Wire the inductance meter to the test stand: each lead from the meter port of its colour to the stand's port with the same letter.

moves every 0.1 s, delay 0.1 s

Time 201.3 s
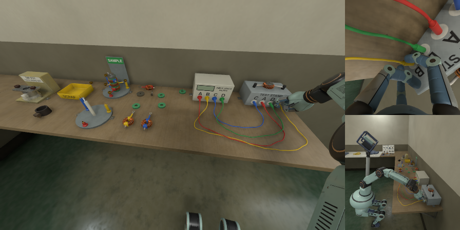C545 R655603370507586551512449585029t500528601i518507643m482507643e593541274

Rt500499498i499502502m501502502
Rt500499498m500502502
Rt500499498i501502502
Rt500500499i501501502m499501502
Ri501501502
Rm500500501
R500498500t500490521m501500500
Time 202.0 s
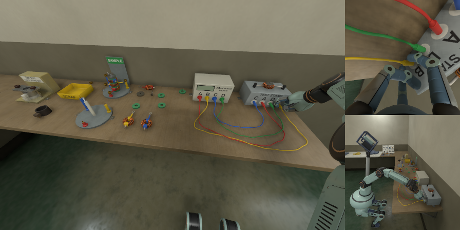C545 R655603370507586551512449585031t500527598i518510647m481510647e593541274

R500488498t500457544i510506500m490506500
R499477494t500439544i515509500m486509500
R498465488t500448526i513508500m487508500
R498458483
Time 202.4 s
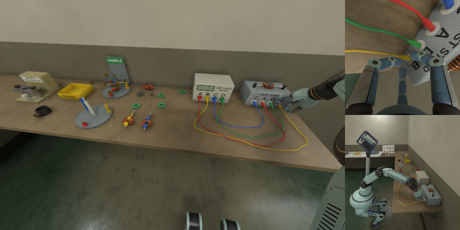C545 R654593368508586551512448585048t500473645i530517647m470517647e592537271

R497456477t500490501
R496456471
R495460466t500497501
R495464463
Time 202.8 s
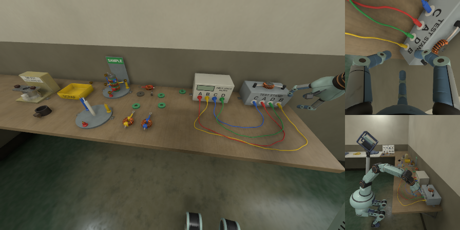C545 R652575356508586551512448585059t500463646i533519647m467519647e586527263

R495473464t500499500
R496480467
R496489473
R497494478
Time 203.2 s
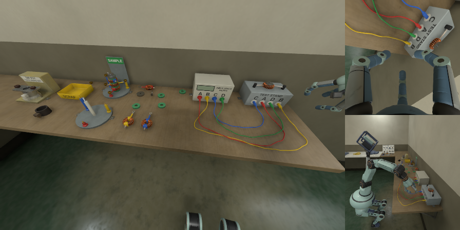C545 R650565341508585551512448585060t500462647i533519647m467519647e579518253

R498498489
R500500497
hold
hold
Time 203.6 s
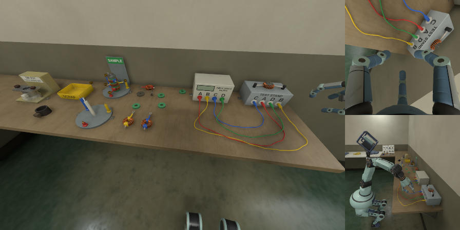C545 R650565338507586551512448585060t500462647i533519647m467519647e578517252

hold
hold
R500500500
hold
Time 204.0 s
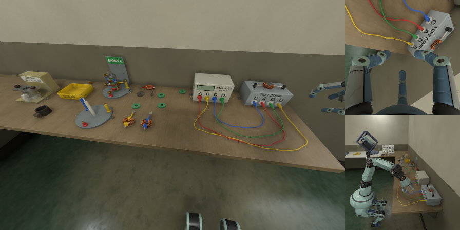C545 R650565338507586551512449585060t500462647i533519647m467519647e578517252

hold
hold
hold
hold
